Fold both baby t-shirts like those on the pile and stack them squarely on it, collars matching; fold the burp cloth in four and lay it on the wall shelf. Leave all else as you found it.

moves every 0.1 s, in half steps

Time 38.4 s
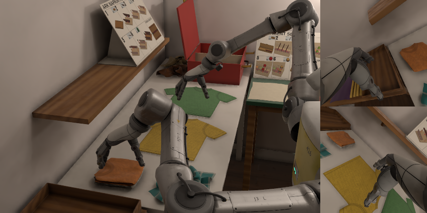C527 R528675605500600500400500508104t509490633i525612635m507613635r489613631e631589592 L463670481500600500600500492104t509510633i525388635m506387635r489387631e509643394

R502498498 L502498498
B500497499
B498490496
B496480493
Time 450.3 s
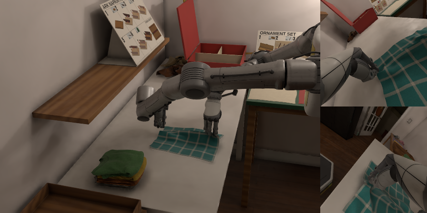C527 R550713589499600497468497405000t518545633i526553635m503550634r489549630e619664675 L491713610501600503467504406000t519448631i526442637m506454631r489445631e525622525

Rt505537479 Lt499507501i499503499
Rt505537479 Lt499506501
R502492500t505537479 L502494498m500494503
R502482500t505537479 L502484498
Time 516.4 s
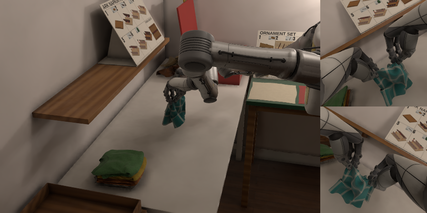C527 R513675622463592488407465515000t517541634i526553635m507555636r489552631e622668673 L506675601477592531585535460000t517456635i526441637m506440635r489448632e523590502

R478492501504502527500t505540478 L476492501510500526500t506458476
R477492503504502527500t505540479 L478490501510500526500t506458476
R478490501504502527500t505540479 L478492501513498524500t506459476
R477492503504502527500t505540478 L478492501513498524500t506459476e495528503
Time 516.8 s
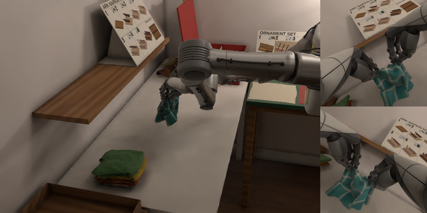C527 R507673622447584492416448514000t517541634i526553635m507555636r489552631e624674669 L500673601461584537577552464000t517456634i526441637m506440635r489448632e522596501

R477492503504502527500t505540478 L478492501511498524500t506459476e497528508
R478492501506502527500t505540478 L477492503511500524500t506459476e496544497
R478490501506502527500t505540478 L478492501511498524500t506459476e495554489
R476492499506502527500t505540478 L476492499511498524500t506459476e497552492
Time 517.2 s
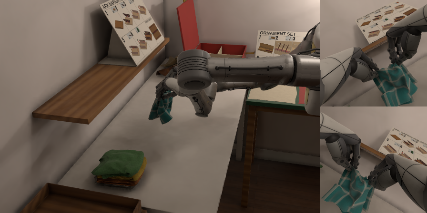C527 R501671623432574495427433513000t517541634i526553635m507555636r489552631e626680663 L495671602447573543568567469000t518456634i526440637m506440635r489448632e521604501

R476492501504502527500t505540479 L478492499510498526500t506459476e497536504
R480492501504502525500t505540479 L480492499511498524500t506459477
R486494502505502521500t505540478 L486494500510498518500t506459477
R492496501504500515500t505540478 L490494501506498513500t506459477
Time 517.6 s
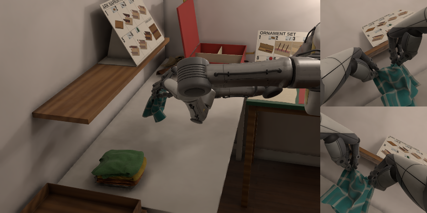C527 R496669623422562499438422511000t517541634i526553635m507555636r489552631e627687655 L490669602437562546557578474000t518455634i526440637m506440636r489448632e521610501

Rt505540478 Lt506459477
R500498500t505540478 Lt506459477
Rt505540478 Lt506459477
Rt505540478 Lt506459477
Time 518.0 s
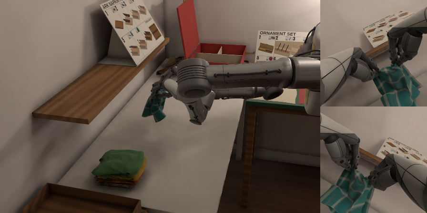C527 R496669623421561499439421511000t517541634i526553635m507555636r489552631e627688653 L490669602435561546556579475000t518455634i526440637m506440636r489448632e521611501

Rt505540478 Lt506459477
Rt505540478 Lt506459477
Rt505540478 Lt506459477
Rt505540478 Lt506459477
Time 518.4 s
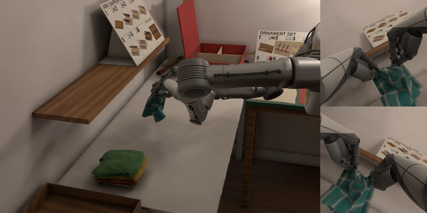C527 R496669623421561499439421511000t517541634i526553635m507555636r489552631e627688653 L490669602435561546556579475000t518455634i526440637m506440636r489448632e521611501

Rt505540478 Lt506459477
Rt505540478 Lt506459477
Rt505540478 Lt506459477
Rt505540478 Lt506459477
Rt505540478 Lt506459477
Rt505540478 Lt506459477
Rt505540478 Lt506459477
Rt505540478 Lt506459477
Rt505540478 Lt506459477
Rt505540478 Lt506459477
Rt505540478 Lt506459477
Rt505540478 Lt506459477
Rt505540478 Lt506459477
Rt505540478 Lt506459477
Rt505540478 Lt506459477
Rt505540478 Lt506459477
Rt505540478 Lt506459477
Rt505540478 Lt506459477
Rt505540478 Lt506459477
Rt505540478 Lt506459477
Rt505540478 Lt506459477
Rt505540478 Lt506459477
Rt505540478 Lt506459477
Rt505540478 Lt506459477
Rt505540478 Lt506459477
Rt505540478 Lt506459477
Rt505540478 Lt506459477
Rt505540478 Lt506459477
Rt505540478 Lt506459477
Rt505540478 Lt506459477
Rt505540478 Lt506459477
Rt505540478 Lt506459477
Rt505540478 Lt506459477
Rt505540478 Lt506459477
Rt505540478 Lt506459477
Rt505540478 Lt506459477
Rt505540478 Lt506459477
Rt505540478 Lt506459477
Rt505540478 Lt506459477
Rt505540478 Lt506459477
Rt505540478 Lt506459477
Rt505540478 Lt506459477
Rt505540478 Lt506459477
Rt505540478 Lt506459477
Rt505540478 Lt506459477
Rt505540478 Lt506459477
Rt505540478 Lt506459477
Rt505540478 Lt506459477
Rt505540478 Lt506459477
Rt505540478 Lt506459477
Rt505540478 Lt506459477
Rt505540478 Lt506459477
Rt505540478 Lt506459477
Rt505540478 Lt506459477
Rt505540478 Lt506459477
Rt505540478 Lt506459477
Rt505540478 Lt506459477
Rt505540478 Lt506459477
Rt505540478 Lt506459477
Rt505540478 Lt506459477
Rt505540478 Lt506459477
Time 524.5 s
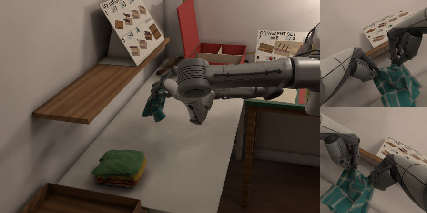C527 R496669623421561499439421511000t517541634i526553635m507555636r489552631e627688653 L490669602435561546556579475000t518455634i526440637m506440636r489448632e521611501

R495500505t505540478 L493500505500502500500t506459477
R484502512t505540478 L482500512t506459477
R473506520498498500500t505540478 L471506518t506459477e502502516
R464510527498496502500t505540478e478488501 L464510525502502500500t506459477e501508522
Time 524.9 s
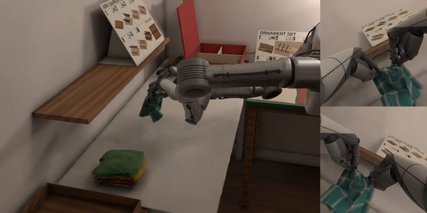C527 R491670626421561497439422511000t517541634i526553635m507555636r489552631e625687653 L485670605436561547556579474000t518455634i526440637m506440636r489448632e521611503

R461516531t505540478 L463516529502504500500t506459477
R465524529500498500500t505540478 L466524527t506459477e502536514
R472528526t505540478e485502480 L470528526500502500500t506459477e504548513
R478536525t505540478e490506472 L478536523t506459477
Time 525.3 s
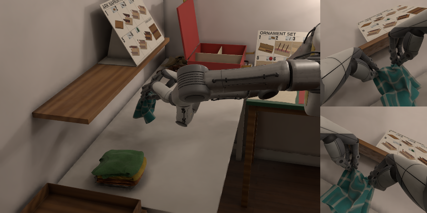C527 R484676632421561496439422510000t517541634i526553635m507555636r489552631e622687652 L477676612437561549556579473000t518455634i526440637m506440636r489448632e522617506

R487542520498498498500t505540478e496506469 L487542520500502498500t506459477
R494550515499500496500t505540478e497512475 L496550516499500496500t506459477
R503548510499500496500t505540478 L503548508497500493500t506459477
R510548501499500494500t505540478 L512548500497500493500t506459477
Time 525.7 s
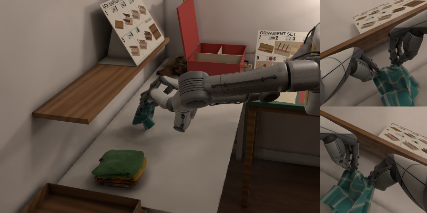C527 R483687635423563495436424511000t517541634i526553635m507555636r489552631e622689647 L476686614440564548558576472000t518455634i526440637m506440636r489448632e523624511

R523540491499500492500t505540478 L522540491497500493500t506459477
R535532483499500492500t505540478 L535534485497500493500t506459477
R541530482499500494500t505540478 L541530482497500493500t506459477e503514496
R541528480499500494500t505540478 L543530480497500493500t506459477e502514498
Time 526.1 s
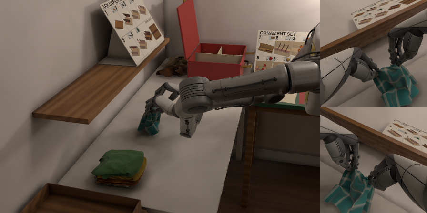C527 R488693632426567494433427511000t517541634i526553635m507555636r489552631e628691648 L482693612442567547561573471000t518455634i526440637m506440636r489448632e524629509

R541530482499500492500t505540478 L541530480497500493500t506459477e503516496
R539530481499500492500t505540478 L539532479497500493500t506459477e503518494
R539532479499500492500t505540478 L537530479497500493500t506459477
R538530477499500492500t505540478 L538530477495500491500t506459477
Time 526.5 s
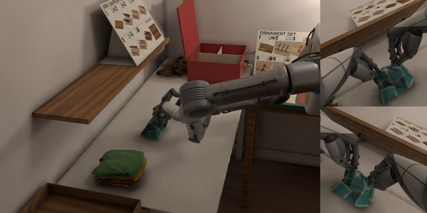C527 R498701628430571494429431512000t517541634i526553635m507555636r489552631e634694649 L491701607446571545565569469000t518455634i526440637m506440636r489448632e524631507

R538530477499500492500t505540478 L538530475495500491500t506459477
R540528477499500492500t505540478 L538528477497500492500t506459477e503514492
R542530478497500490500t505540478 L540528477497500492500t506459477e503512494
R540528477497500490500t505540478 L542528478495500491500t506459477e503512494
